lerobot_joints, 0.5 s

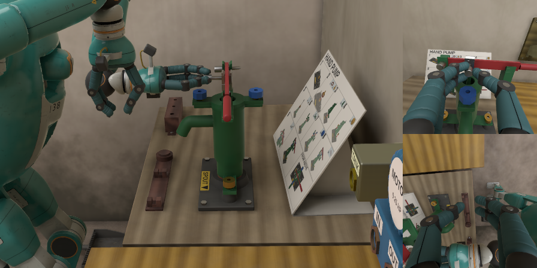R joints 109 100 -66 127 114 -95 -124, 368 -302 295, 1 0 -100, -100 2 -1, 18, tips 0 -18 146, 12 17 147, -12 17 146. L joints 145 1 -120 100 -137 99 57, 529 -120 285, 100 3 1, 3 -100 0, 6, tips 0 12 145, 12 -9 147, -12 -11 147. Torso joints 425. Base. Camera 614 -1381 757, -7 90 -44, 100 6 -4
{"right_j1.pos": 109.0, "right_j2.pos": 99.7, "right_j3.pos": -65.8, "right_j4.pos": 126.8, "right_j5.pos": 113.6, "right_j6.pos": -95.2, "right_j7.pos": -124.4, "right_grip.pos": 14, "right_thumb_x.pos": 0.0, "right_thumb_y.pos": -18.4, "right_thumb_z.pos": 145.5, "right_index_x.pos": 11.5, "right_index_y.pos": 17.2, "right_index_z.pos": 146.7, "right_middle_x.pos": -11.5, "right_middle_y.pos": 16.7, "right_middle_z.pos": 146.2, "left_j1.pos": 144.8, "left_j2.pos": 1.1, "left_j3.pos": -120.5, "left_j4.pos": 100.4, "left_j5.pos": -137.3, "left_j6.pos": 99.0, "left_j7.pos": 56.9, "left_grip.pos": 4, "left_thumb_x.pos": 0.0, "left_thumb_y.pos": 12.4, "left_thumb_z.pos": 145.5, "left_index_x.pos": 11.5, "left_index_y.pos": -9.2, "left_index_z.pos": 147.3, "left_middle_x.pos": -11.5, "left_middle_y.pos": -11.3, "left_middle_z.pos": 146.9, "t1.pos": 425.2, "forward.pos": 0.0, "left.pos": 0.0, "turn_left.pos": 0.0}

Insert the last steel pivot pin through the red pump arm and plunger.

{"right_j1.pos": 109.0, "right_j2.pos": 99.7, "right_j3.pos": -65.8, "right_j4.pos": 126.8, "right_j5.pos": 113.6, "right_j6.pos": -95.2, "right_j7.pos": -124.4, "right_grip.pos": 14, "right_thumb_x.pos": 0.0, "right_thumb_y.pos": -19.1, "right_thumb_z.pos": 145.0, "right_index_x.pos": 11.5, "right_index_y.pos": 17.1, "right_index_z.pos": 146.8, "right_middle_x.pos": -11.5, "right_middle_y.pos": 16.6, "right_middle_z.pos": 145.6, "left_j1.pos": 143.7, "left_j2.pos": 2.0, "left_j3.pos": -122.2, "left_j4.pos": 97.1, "left_j5.pos": -139.1, "left_j6.pos": 95.7, "left_j7.pos": 55.5, "left_grip.pos": 0, "left_thumb_x.pos": 0.0, "left_thumb_y.pos": 7.2, "left_thumb_z.pos": 143.5, "left_index_x.pos": 11.5, "left_index_y.pos": -5.0, "left_index_z.pos": 145.4, "left_middle_x.pos": -11.5, "left_middle_y.pos": -6.9, "left_middle_z.pos": 145.4, "t1.pos": 425.2, "forward.pos": 0.1, "left.pos": -0.1, "turn_left.pos": 0.0}
